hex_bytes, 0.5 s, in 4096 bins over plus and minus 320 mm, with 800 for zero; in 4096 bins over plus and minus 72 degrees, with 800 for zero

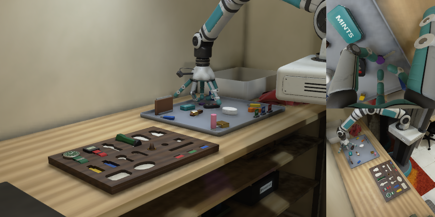R 162 377 1654, 0 100 0, 67 0 74, 34, tips 0 -25 133, 113 -36 129, 15 20 133, -15 20 133, -113 -37 129. Base. Camera 1179, 0 24 97, 100 1 0

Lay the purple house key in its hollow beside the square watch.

7F47FB8468007FE80EC93800800800800800800800800800800800800800800800800800800
